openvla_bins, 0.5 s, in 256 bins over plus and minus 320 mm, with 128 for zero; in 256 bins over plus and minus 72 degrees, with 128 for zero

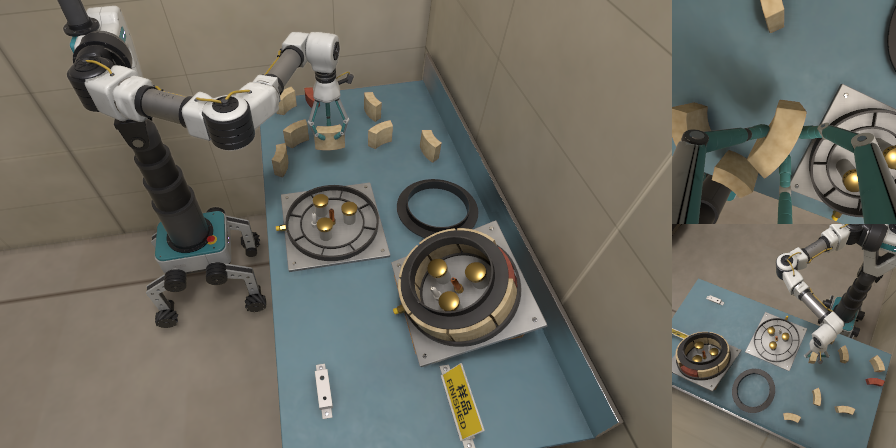R -21 -287 1411, 4 62 78, 5 78 -62, 35, tips 0 -26 198, 19 13 198, -19 13 198. Base. Camera 1086, -4 -62 -78

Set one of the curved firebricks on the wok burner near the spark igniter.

117 170 95 129 145 149 30 128 128 128 128 128 128 128 127 128 128 128 128
